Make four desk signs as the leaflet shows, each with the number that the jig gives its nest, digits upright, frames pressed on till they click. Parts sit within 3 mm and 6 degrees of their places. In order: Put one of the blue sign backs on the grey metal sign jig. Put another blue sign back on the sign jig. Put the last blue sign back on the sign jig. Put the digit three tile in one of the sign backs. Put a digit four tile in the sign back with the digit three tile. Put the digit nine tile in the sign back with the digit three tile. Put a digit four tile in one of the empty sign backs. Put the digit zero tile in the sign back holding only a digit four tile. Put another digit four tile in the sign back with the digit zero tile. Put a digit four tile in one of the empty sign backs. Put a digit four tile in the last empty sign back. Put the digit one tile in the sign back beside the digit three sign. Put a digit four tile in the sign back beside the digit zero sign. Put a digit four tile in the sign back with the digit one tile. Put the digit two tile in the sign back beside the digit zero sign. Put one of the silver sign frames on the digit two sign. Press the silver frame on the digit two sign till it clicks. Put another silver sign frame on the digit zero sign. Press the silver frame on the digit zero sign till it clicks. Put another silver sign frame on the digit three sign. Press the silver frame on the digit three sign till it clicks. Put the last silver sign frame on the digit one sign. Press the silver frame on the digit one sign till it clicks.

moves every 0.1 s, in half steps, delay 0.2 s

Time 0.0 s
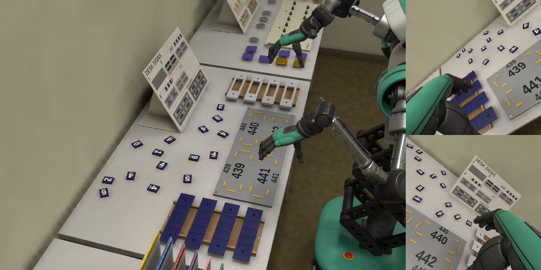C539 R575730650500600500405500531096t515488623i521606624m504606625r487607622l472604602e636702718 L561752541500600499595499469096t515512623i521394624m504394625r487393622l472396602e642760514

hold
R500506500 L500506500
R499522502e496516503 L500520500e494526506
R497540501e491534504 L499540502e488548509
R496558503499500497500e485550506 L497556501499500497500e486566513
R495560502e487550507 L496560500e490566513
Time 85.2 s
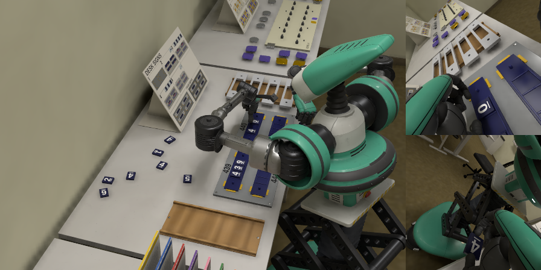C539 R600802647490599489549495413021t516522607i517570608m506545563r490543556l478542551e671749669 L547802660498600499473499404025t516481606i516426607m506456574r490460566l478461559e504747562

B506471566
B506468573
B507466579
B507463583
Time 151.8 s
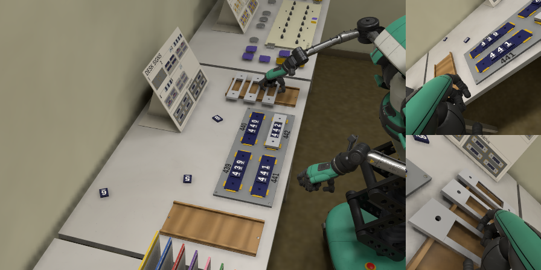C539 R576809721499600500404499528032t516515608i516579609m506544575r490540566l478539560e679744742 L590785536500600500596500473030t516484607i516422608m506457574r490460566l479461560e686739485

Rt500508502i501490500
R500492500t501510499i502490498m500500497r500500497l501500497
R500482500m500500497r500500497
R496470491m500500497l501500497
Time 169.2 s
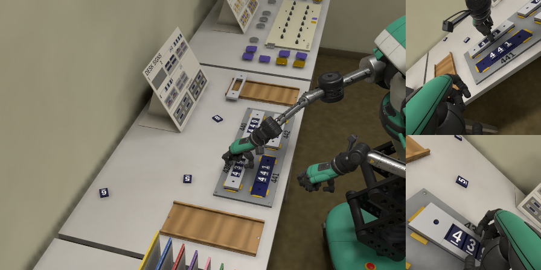C539 R531806588500600500404500528023t516520606i517573607m506543573r490540566l479539559e618751639 L590785536500600500596500473030t516484607i516422608m506457574r490460566l479461560e686739485

R502516501
R500518500
R500524500
R503526499
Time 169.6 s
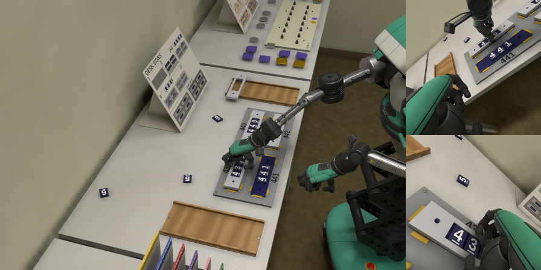C539 R531808588500600500404500528024t516520607i517574607m506543575r490540566l478539560e618752638 L590785536500600500596500473030t516484607i516422608m506457574r490460566l479461560e686739485

R500528500
R500528500
Rt501498501
R500520500
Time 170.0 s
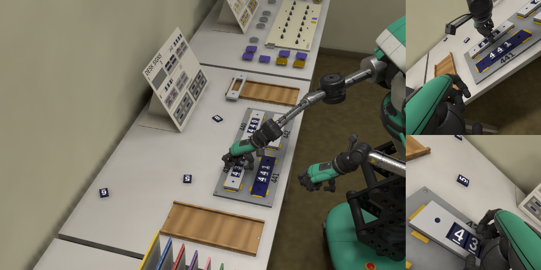C539 R531808588499600499404499528024t516520606i517575606m506543575r490540566l478539560e619752637 L591785536500600500596500473030t516484607i516422608m506457574r490460566l479461560e686739485

R500510500t501499501
R500500500t501503500i500497500m500500498r500500498l500500498
R502490501t501508499i501493499m500500497r500500497l501500497
R503484499t501509499i501492499m500500497r500500497
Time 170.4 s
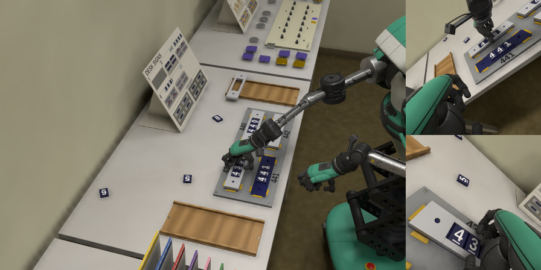C539 R531808588500600499404500528024t516520606i517575606m506543575r490540566l478539560e619752637 L590785536500600500596500473030t516484607i516422608m506457574r490460566l479461560e685739485

Rt500496501i500503502m500500502r500500502l500500501
Ri499506502r500500502l500500502
Rm500500502r500500502
hold
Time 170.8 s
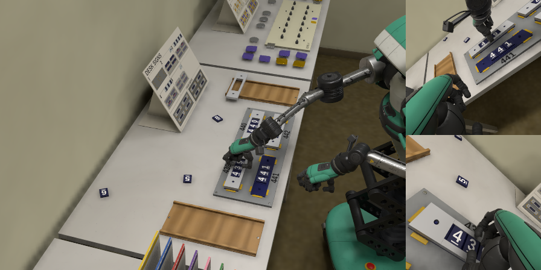C539 R531806587500600500404500528015t517526605i517569606m506543572r490540564l479539558e618752639 L590785536500600500596500473030t516484607i516422608m506457574r490460566l479461560e686739485

hold
R501488503t500498500i500502500
R501478510t498492506i498508506
R501478535t498493505
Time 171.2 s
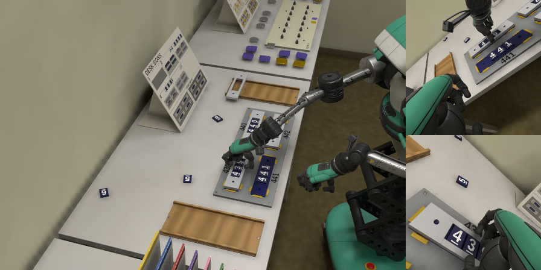C539 R531806587500600500404500528025t517519607i516574608m506543574r490540566l479539559e618752639 L590785536500600500596500473030t516484607i516422608m506457574r490460566l479461560e686739485

R501488564i499505505
R502496595t500498502e468506624
R505500615e477504636
R507500632t500499501e489504643
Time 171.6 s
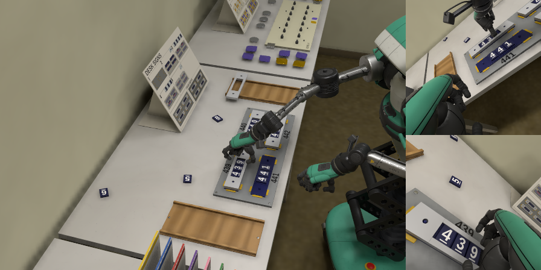C539 R531802593500600500404500528036t515512612i515582614m506543574r490540566l479539559e614752650 L590785536500600500596500473030t516484607i516422608m506457574r490460566l479461560e686739485

R505500643e505506640
R505502647e516504635
R504502649e526502626
R504502649e535502618
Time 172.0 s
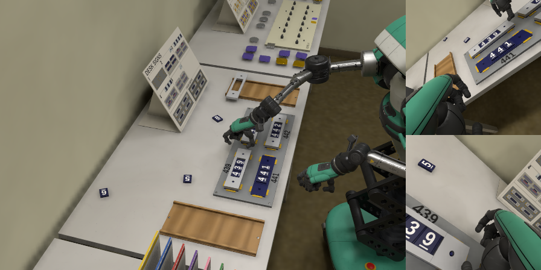C539 R532802618499600500404499528037t515511613i515582614m506543574r490540566l479539559e612753677 L590785536500600500596500473030t516484607i516422608m506457574r490460566l479461560e686739485

R504500649e543500608 L500498500
R505500647e548496598
R505500647e552496588
R504500644e554494580
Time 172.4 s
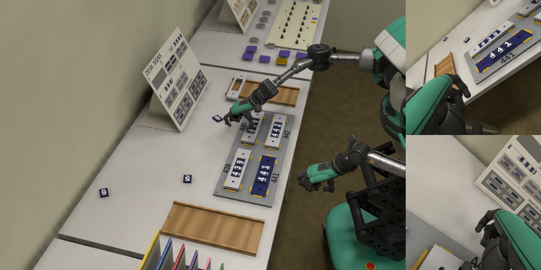C539 R533802648499600499404499528037t515511613i515582614m506543574r490540566l479539559e619753701 L590785536500600500596500473030t516484607i516422608m506457574r490460566l479461560e686739485

R504502644e556494572
R503500646e554494564
R503498646e554492555
R503500646e550494546
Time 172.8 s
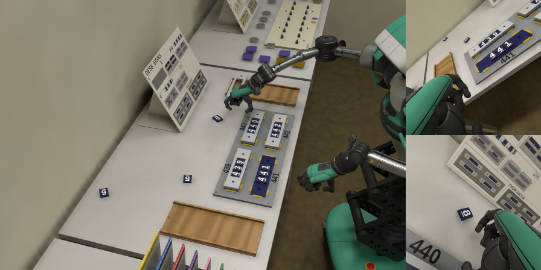C539 R535802677499600500404499528037t515511613i515582614m506543574r490540566l479539559e631752718 L590785536501600500596500473030t516484607i516422608m506457574r490460566l479461560e686739485

R503498643e545492539
R505502635e538494530
R503502623
R503500602
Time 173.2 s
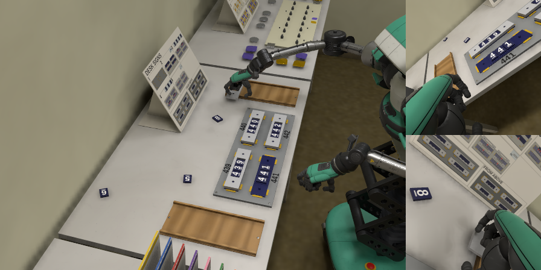C539 R536802706499600500404499528037t515511613i515582614m506543574r490540566l479539559e641751727 L590785536500600500596500473030t516484607i516422608m506457574r490460566l479461560e686739485

R503502582
R501502556
R501506535
R500506516
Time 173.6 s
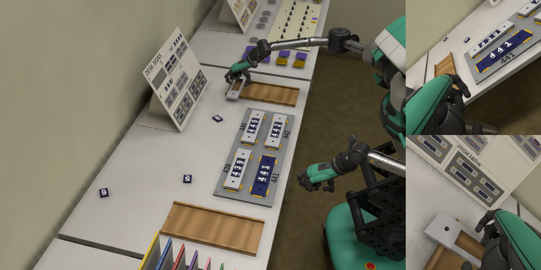C539 R537803728499600500404499528037t515511613i515582614m506543574r490540566l479539559e646750731 L590785536500600500596500473030t516484607i516422608m506457574r490460566l479461560e686739485

hold
hold
hold
hold
